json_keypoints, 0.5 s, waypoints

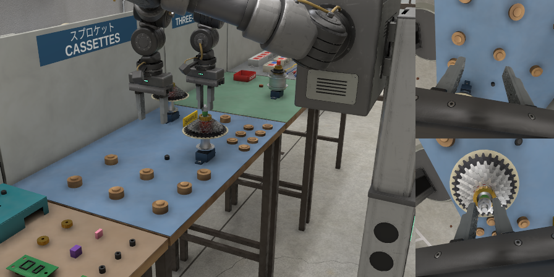R 467 8 182, 0 0 -100, 100 -7 0, 24. L 499 253 217, 0 0 -100, 100 0 0, 60. Base. Camera -190 1253 648, 43 -82 -38, -89 -46 0
{"right": {"points": [467.3, 8.1, 301.7, 445.3, 9.2, 181.7, 489.5, 6.0, 181.7]}, "left": {"points": [499.4, 252.9, 337.2, 539.2, 252.6, 217.1, 459.0, 253.0, 217.3]}, "base": [0.0, 0.0, 0.000]}

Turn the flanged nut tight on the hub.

{"right": {"points": [468.5, 8.3, 301.0, 458.5, -11.6, 181.0, 479.2, 27.6, 181.0]}, "left": {"points": [499.4, 252.7, 337.3, 539.2, 252.4, 217.2, 459.0, 252.8, 217.4]}}
